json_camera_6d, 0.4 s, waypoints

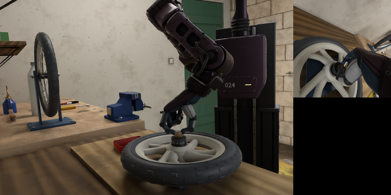R 78 93 589, 6 99 12, -97 3 22, 6, tips 14 26 90, 15 51 92, 6 38 53, -9 35 47, -18 35 43. Base. Camera 278, -6 -99 -12
{"arm": {"position": [0.078, 0.093, 0.589], "rotation": [-0.216, 0.135, -0.967, -0.975, 0.033, 0.222], "gripper": 0.006, "thumb": [0.014, 0.026, 0.090], "index": [0.015, 0.051, 0.092], "middle": [0.006, 0.038, 0.053], "ring": [-0.009, 0.035, 0.047], "little": [-0.018, 0.035, 0.043]}, "base": [0.000, 0.000, 0.000]}

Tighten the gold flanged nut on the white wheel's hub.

{"arm": {"position": [0.078, 0.094, 0.588], "rotation": [0.096, 0.119, -0.988, -0.993, 0.075, -0.087], "gripper": 0.008, "thumb": [0.014, 0.024, 0.090], "index": [0.015, 0.054, 0.092], "middle": [0.006, 0.037, 0.054], "ring": [-0.009, 0.035, 0.047], "little": [-0.018, 0.035, 0.042]}, "base": [0.000, 0.000, 0.000]}
